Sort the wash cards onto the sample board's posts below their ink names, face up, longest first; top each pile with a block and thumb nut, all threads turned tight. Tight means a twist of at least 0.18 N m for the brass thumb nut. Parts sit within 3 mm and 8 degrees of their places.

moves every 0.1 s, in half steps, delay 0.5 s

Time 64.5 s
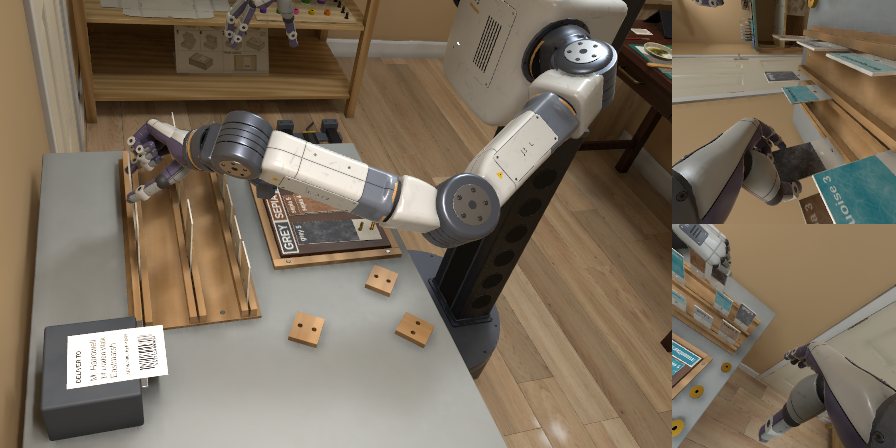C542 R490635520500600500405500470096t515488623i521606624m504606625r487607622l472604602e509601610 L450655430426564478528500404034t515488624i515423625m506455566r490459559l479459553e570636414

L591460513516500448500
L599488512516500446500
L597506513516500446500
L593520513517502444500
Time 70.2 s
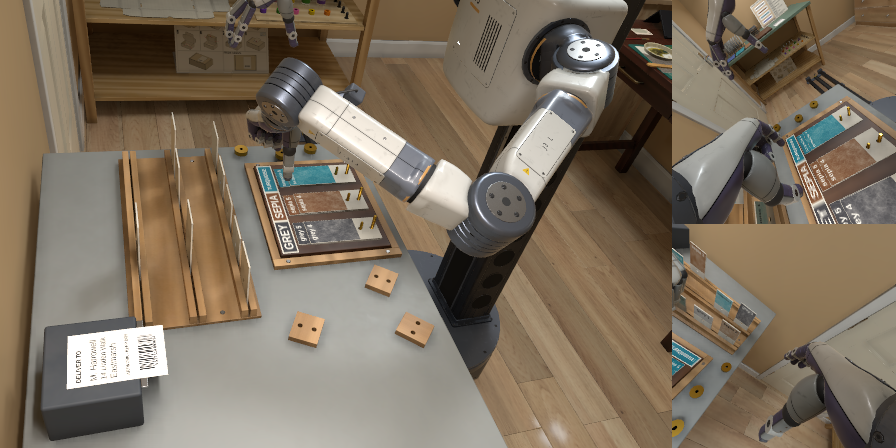C542 R490635520500600500405500470096t515488623i521606624m504606625r487607622l472604602e509601610 L503654459504600501528500404042t515493624i515415625m506456574r490461565l478459558e577628405

L416522532484500554500
L427532520487500543500
L447532506490500531500
L468528498494500519500
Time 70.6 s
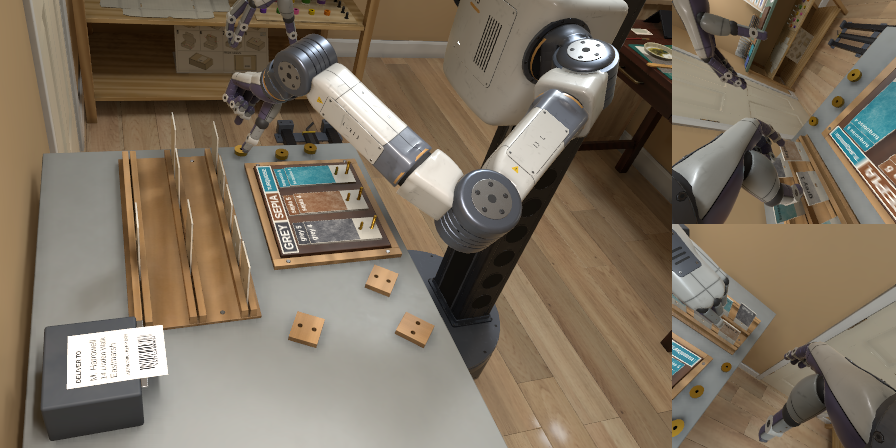C542 R490635520500600500405500470096t515488623i521606624m504606625r487607622l472604602e509601610 L482652471454588487528500404042t515493624i515415625m506456574r490460566l479461559e573631409

L484518496497500510500
hold
hold
hold
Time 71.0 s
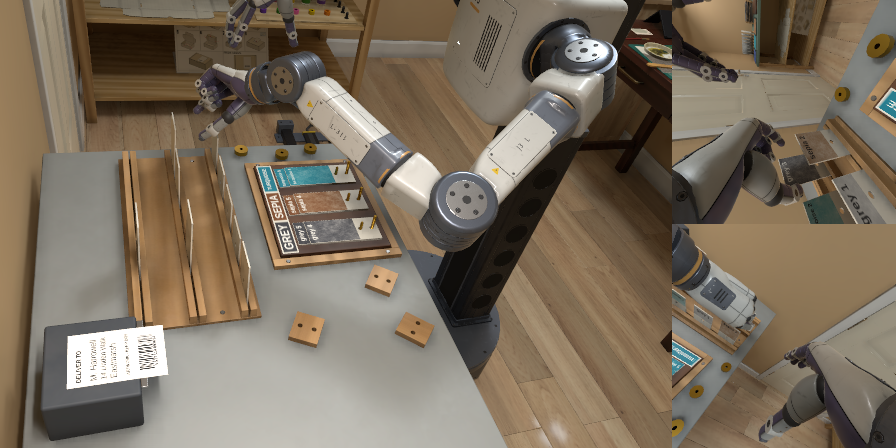C542 R490635521500600500405500470096t515488623i521606624m504606625r487607622l472604602e509601610 L466655475429567479528500404042t515493624i515415625m506456574r490460566l479461559e570637415

L488510497
L479520493
L475524491
L477520491
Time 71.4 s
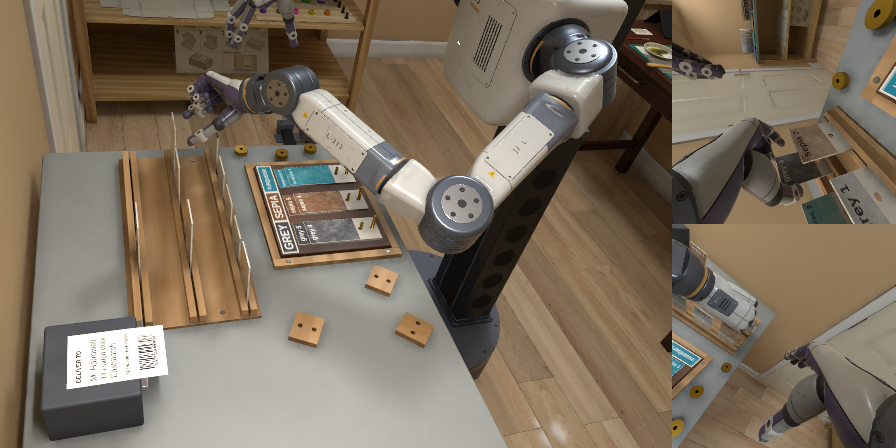C542 R490635520500600500405500470096t515488623i521606624m504606625r487607622l472604602e509601610 L464657475426564478528500404042t515493624i515415625m506456574r490460566l479461559e570639416

L482516496
L488512497
L494506497
hold
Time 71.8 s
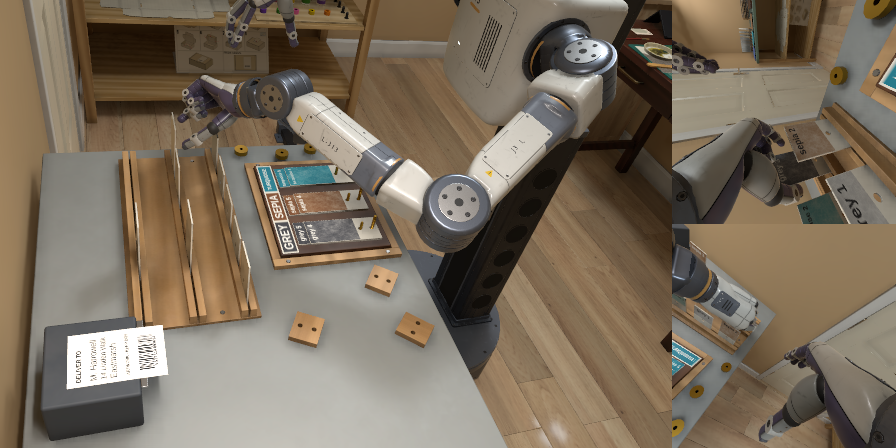C542 R490635521500600500405500470096t515488623i521606624m504606625r487607622l472604602e509601610 L461660474426564478528500404042t515493624i515415625m506456574r490460566l479461559e569639417

hold
L500500500t500495500i500505500
hold
L498500500i500505500
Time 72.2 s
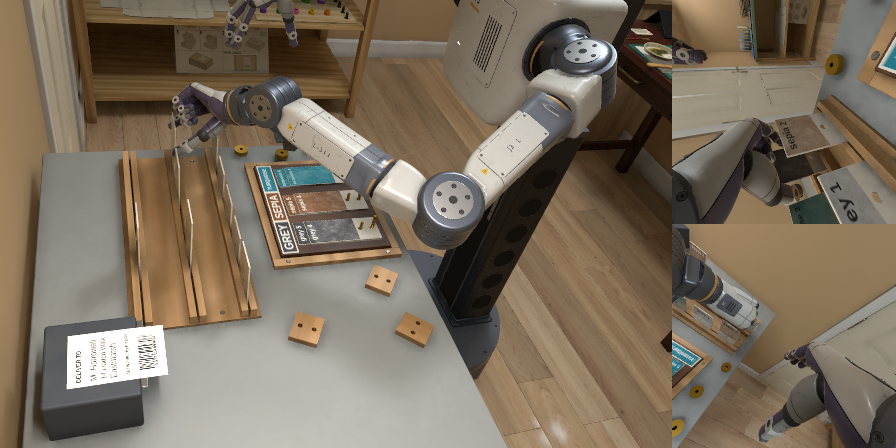C542 R490635521500600500405500470096t515488623i521606624m504606625r487607622l472604602e509601610 L458663473426564478528500404042t515493624i515415625m506456574r490460566l479461559e568640419

Lt500497500i500505500
Lt500497500i500505500
Lt500501500i500501500
Lt500496500i500504500m500500499r500500499l500500499
Lt500494500i500505500m500500497r500500497l500500497
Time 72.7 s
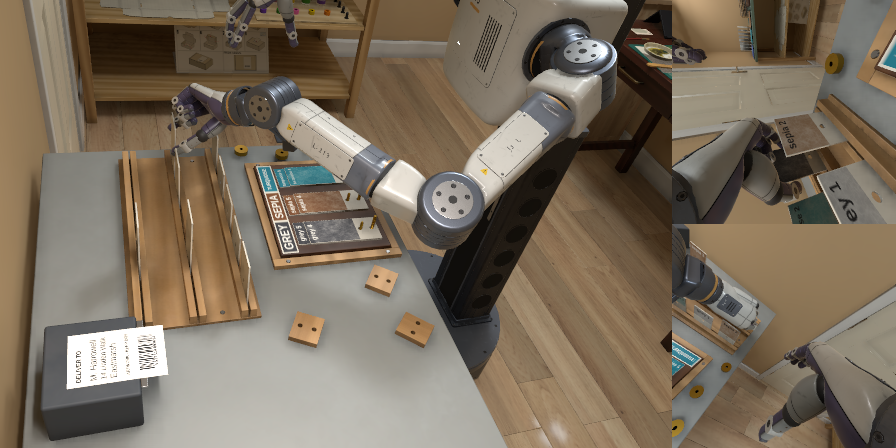C542 R490635520500600500405500470096t515488623i521606624m504606625r487607622l472604602e509601610 L458663473426564478528500404035t515488624i515419625m506456574r490460566l479461559e567640419

Lt500493499i500506499
L500492500t500493499m500500497r500500497l501500497e498492496
L500484500i501506499m500500497r500500497l501499498e499488494
L500482500m500500497l500499498e498490496
L502488500m500500497r500499498e500494498
L500492500
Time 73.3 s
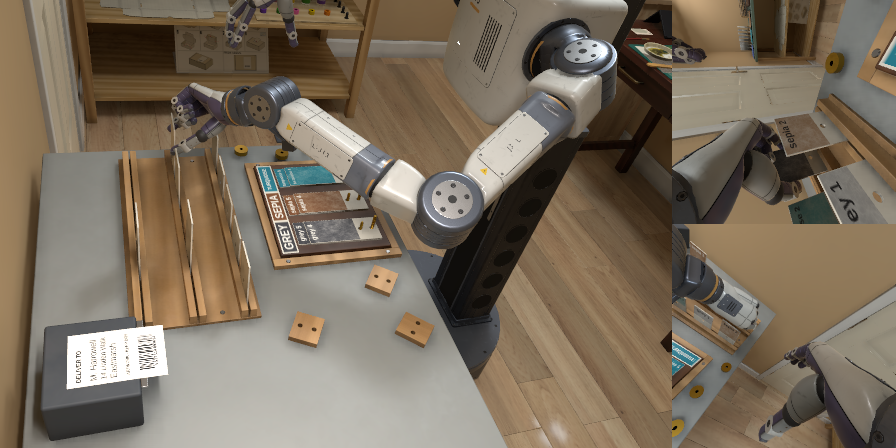C542 R490635520500600500405500470096t515488623i521606624m504606625r487607622l472604602e509601610 L457663473426564478528500404033t515487625i515422626m506456572r490460564l479461557e567640419

hold
Lt500494500r499499499l500499499
hold
L500496500
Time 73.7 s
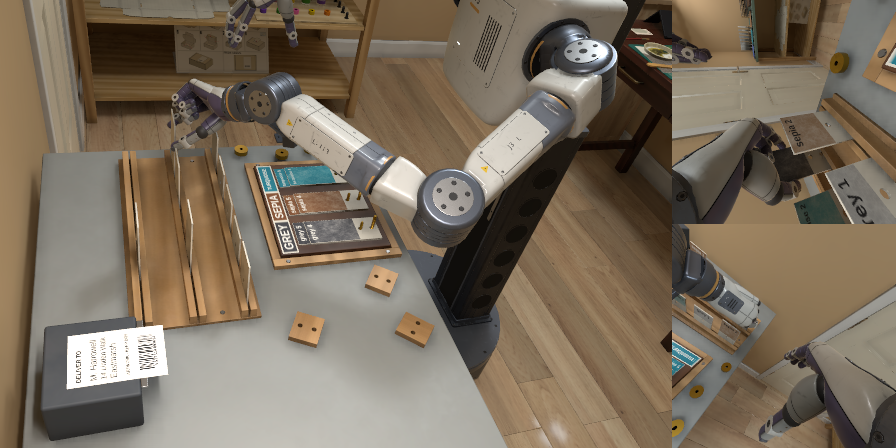C542 R490635521500600500405500470096t515488623i521606624m504606625r487607622l472604602e509601610 L458661473426564478528500404033t515487624i515422625m506456569r490460561l479460555e567638418

L500476500502500498500
L502448498503500492500
L511414493507498477500
L526392487512500463500
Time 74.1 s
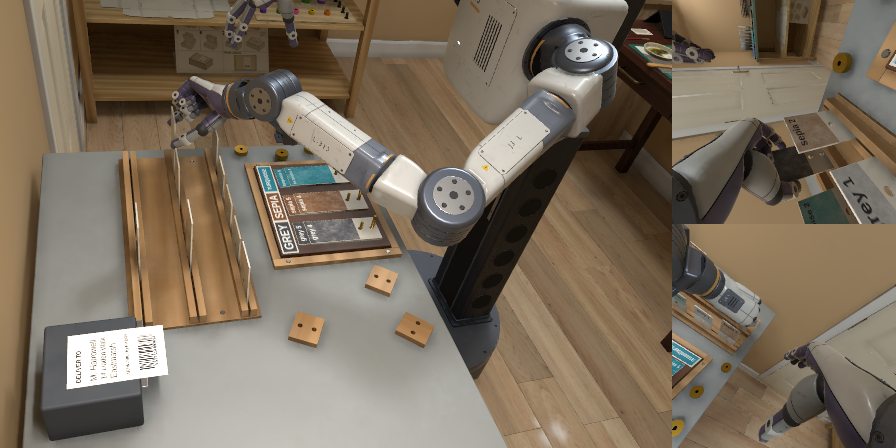C542 R490635520500600500405500470096t515488623i521606624m504606625r487607622l472604602e509601611 L458660473426564478528500404033t515487624i515422625m506456567r490459560l478459554e567638418

L553398476515500453500
L581424465516500448500
L598460457516500446500
L600490455517500444500
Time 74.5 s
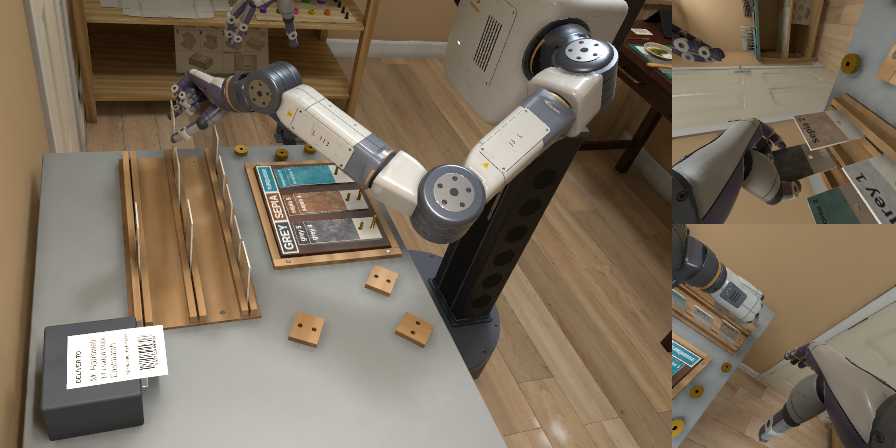C542 R490635520500600500405500470096t515488623i521606624m504606625r487607622l472604602e509601611 L458655473428566479528500404033t515487624i515422625m506456567r490458559l478459554e566635418

L598514455517500444500
L594526457519500444500
L592540456519500444500e535510474
L592546456517500444500
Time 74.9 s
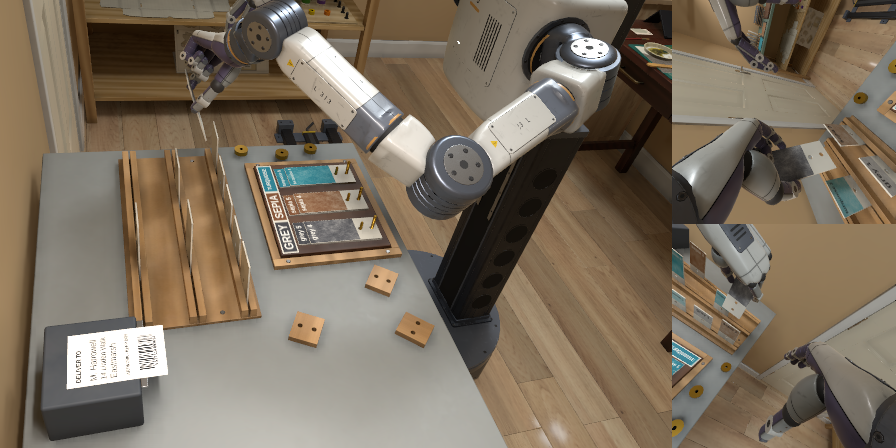C542 R490635521500600500405500470096t515488623i521606624m504606625r487607622l472604602e509601611 L471635468455588487529501404033t515487624i515422625m506456567r490458559l478459554e564620413

L589554458517500444500
L589562460517500444500
L591570458516500446500
L591576458516500446500
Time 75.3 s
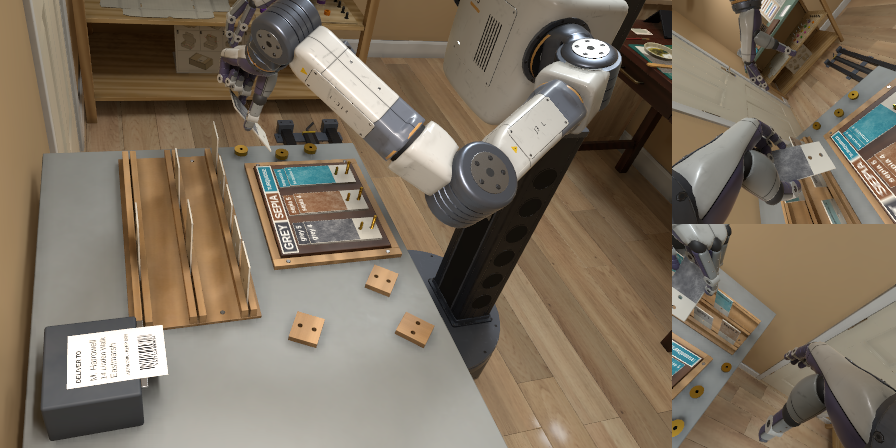C542 R490635520500600500405500470096t515488623i521606624m504606625r487607622l472604602e509601611 L490637460487599497529501404033t515487624i515422625m506456567r490458559l478459554e569620409

L583574461515502453500
L570568468513500461500
L549552479507500473500
L529538489504500482500
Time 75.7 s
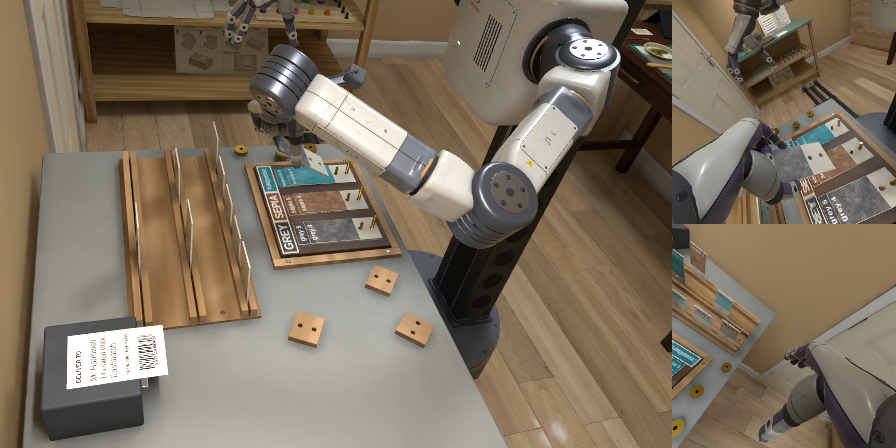C542 R490635521500600500405500470096t515488623i521606624m504606625r487607622l472604602e509601611 L513648451530595511529501404033t515487624i515422625m506456567r490458559l478459554e579626403

L513520495
hold
hold
hold
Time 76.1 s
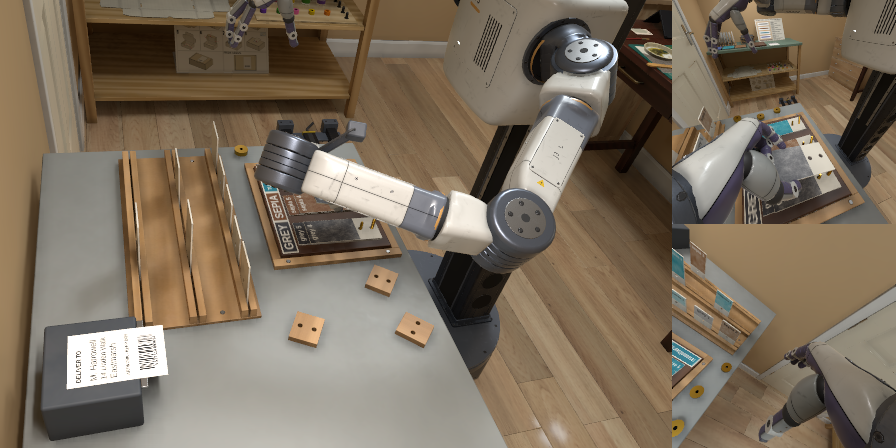C542 R490635520500600500405500470096t515488623i521606624m504606625r487607622l472604602e509601611 L530662444557580519529502404033t515487624i515422625m506456567r490458559l478459554e587633401

L500506502498502502500
L500510502496502502500e500494498
L500510502496500502500
L500508500496500504500
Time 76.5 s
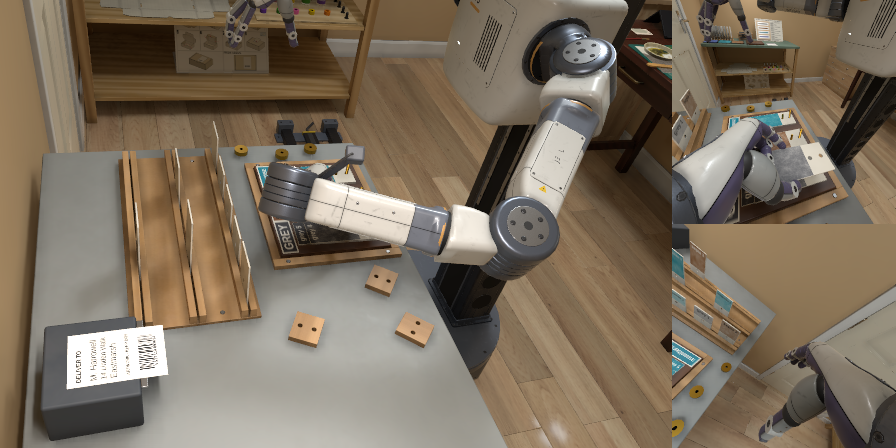C542 R490635521500600500405500470096t515488623i521606624m504606625r487607622l472604602e509601611 L533666443561576520529502404033t515487624i515422625m506456567r490458559l478459554e588634401

L500510500
L498510498t501493500i500506500
L500508500
L502506502
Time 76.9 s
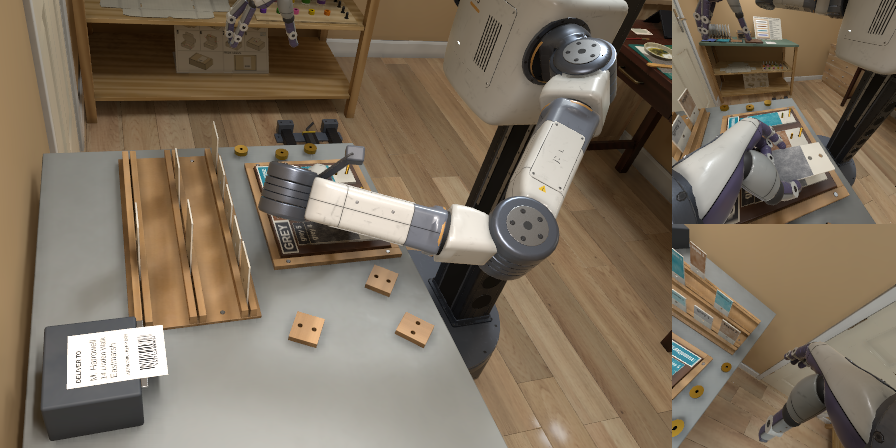C542 R490635520500600500405500470096t515488623i521606624m504606625r487607622l472604602e509601611 L533667443561577518528500404033t515487624i515422625m506456567r490458559l478459554e588633401

L502504502
L498504502
L498504500
hold
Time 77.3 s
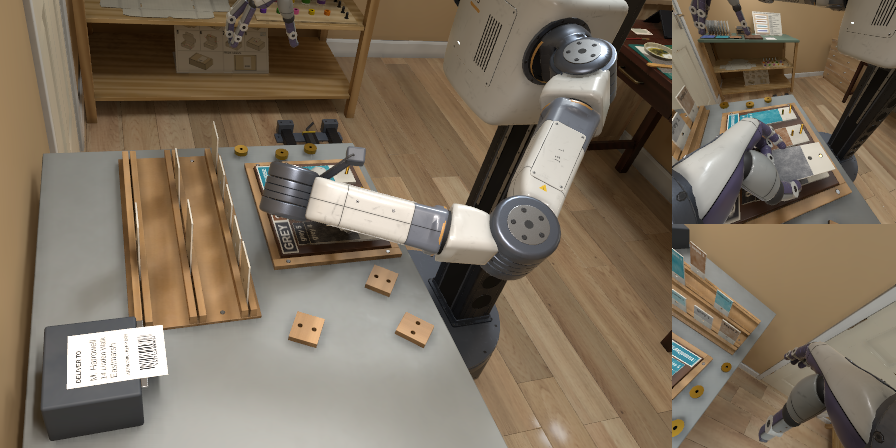C542 R490635520500600500405500470096t515488623i521606624m504606625r487607622l472604602e509601610 L533669443560578517528499404033t515487625i515422625m506456567r490458559l478459554e588634401

L500502498
hold
hold
hold
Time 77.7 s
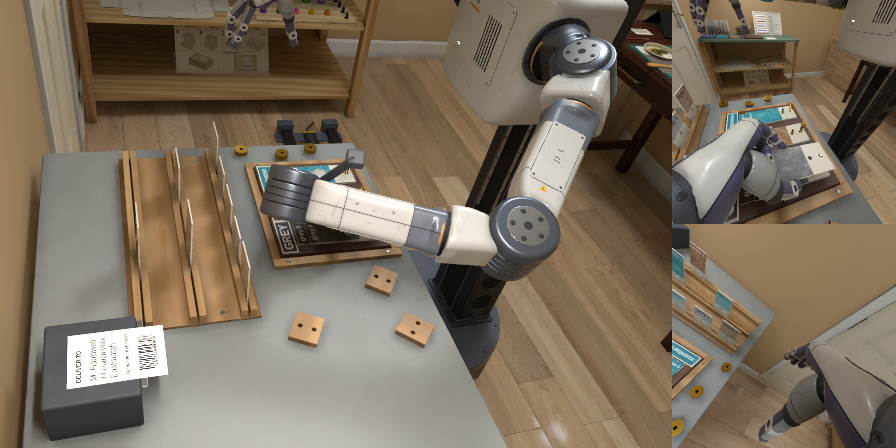C542 R490635520500600500405500470096t515488623i521606624m504606625r487607622l472604602e509601610 L533670443560578517528499404033t515487625i515422626m506456567r490458559l478459554e588634401

L500514500500500496500
L500526500503500494500
L498530500503500492500
L498524500
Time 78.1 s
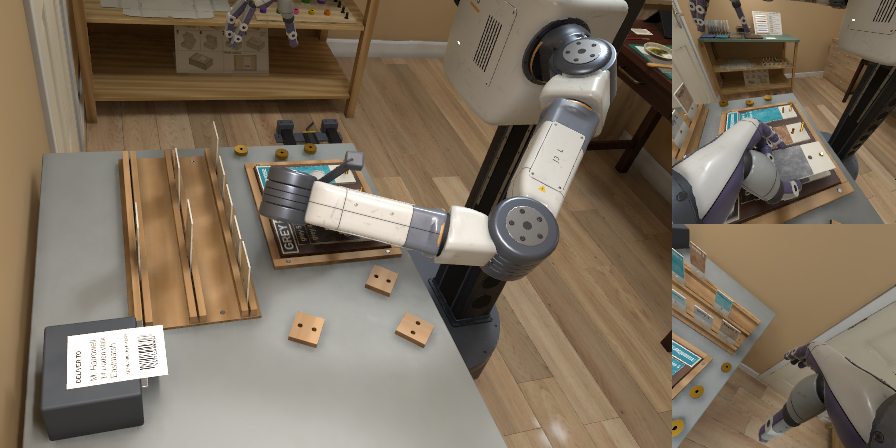C542 R490635520500600500405500470096t515488623i521606624m504606625r487607622l472604602e509601611 L533670443560578517528499404033t515487625i515422626m506456567r490458559l478459554e588634401

L500516500500500496500
hold
hold
hold
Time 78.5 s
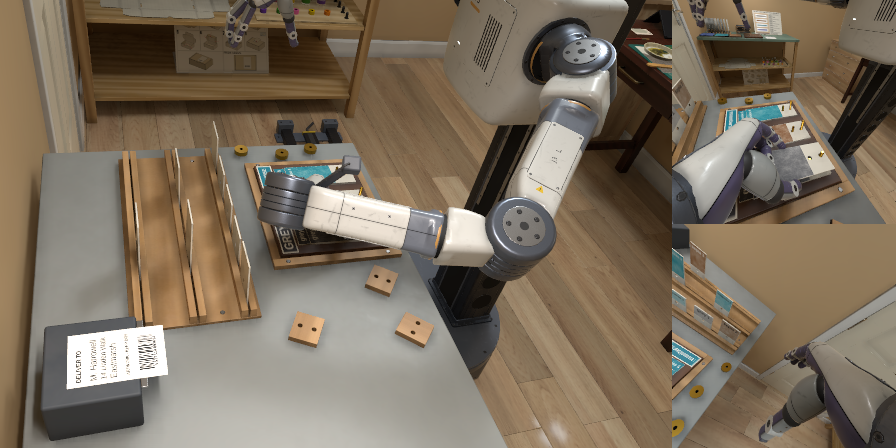C542 R490635521500600500405500470096t515488623i521606624m504606625r487607622l472604602e509601611 L533674443562576518528499404033t515487625i515422626m506456567r490458559l478459554e587636403

hold
hold
L500500500t500497500i500503500
Lt499500500i500501500
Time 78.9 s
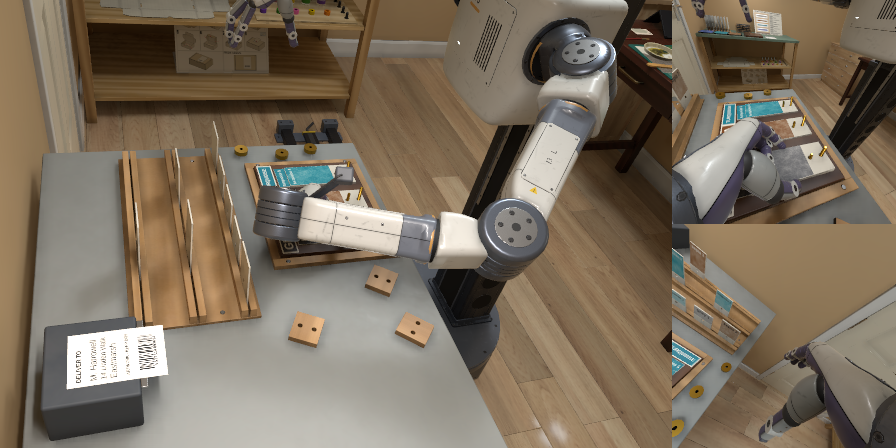C542 R490635520500600500405500470096t515488623i521606624m504606625r487607622l472604602e509601611 L533676443564575518528499404033t515487625i515422626m506456567r490458559l478459554e586637403

L498492500500500504500t500502500i500498500
L498482500499500506500t500504500i500496500
L496470498497500508500t500506500i500492500m500500502r500500502l500500501
L493462495494500513500t500504500i500494500m500500504r500502503l501502503
L471450487490500533500t500501500i500497500m500500505r500502503l501501504
L448442476486500555500m500500505r500501503l500500502
L437446467482500564500l500500502e516466480
L435458466480500568500r500500502l501501502e520470480
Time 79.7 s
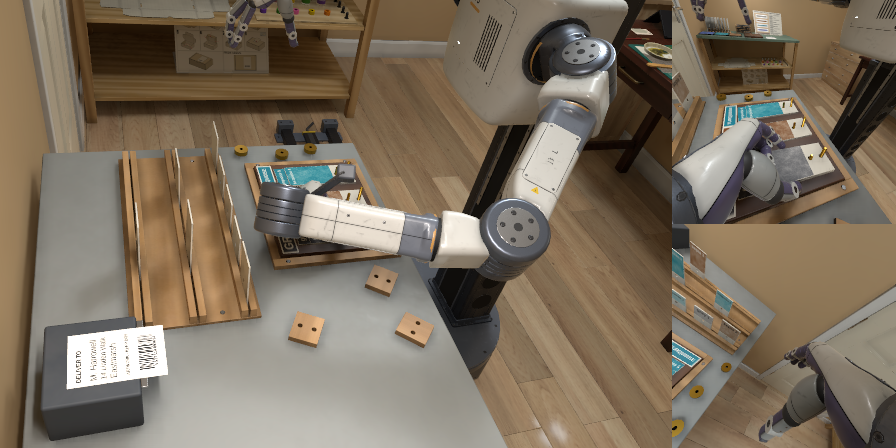C542 R490635520500600500405500470096t515488623i521606624m504606625r487607622l472604602e509601611 L532674443562577518528499404038t515490625i515418626m506456567r490458559l478459554e587636402

L433470466480500568500m500500501r500500502l501501502e528482483
L435478466480500568500e532492486
L433484466480500570500r500499501
L433488466480500568500
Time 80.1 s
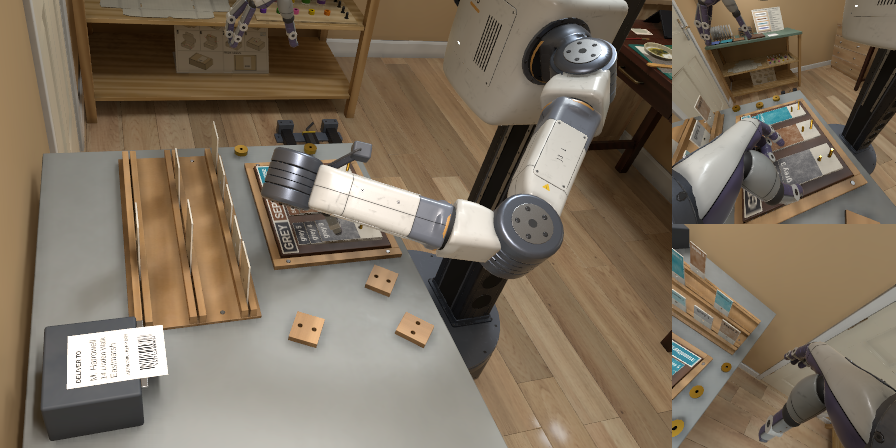C542 R490635520500600500405500470096t515488623i521606624m504606625r487607622l472604602e509601611 L524664439538592511529500404042t515492625i515414626m506456573r490460563l478460557e589630399

L430494464480500570500
L428498463480500568500
L430504466481500560500
L435508468484500550500i500501500
